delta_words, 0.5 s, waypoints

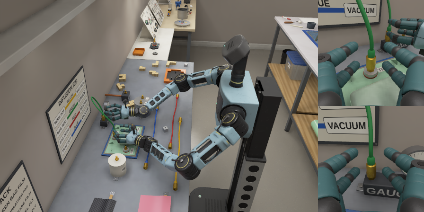R -311 985 1335, -100 2 -1, -1 1 100, 39, tips 19 -27 131, 19 28 131, -19 27 131, -19 -27 131. L -226 1000 1177, -83 2 55, 55 -2 83, 38, tips 18 27 131, 19 -27 131, -19 -27 131, -19 27 131. Base. Camera 1986, 0 57 82, 100 0 0

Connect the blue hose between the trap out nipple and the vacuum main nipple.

R right 80 up 36 away 7 tipaway 5 ccw 31 tipright 14 close 1t500500500i500500500m500500500r500500500 L right 51 up 34 near 60 tipnear 14 cw 26 tipright 14 open 1t500500500i500500500m500500500r500500500
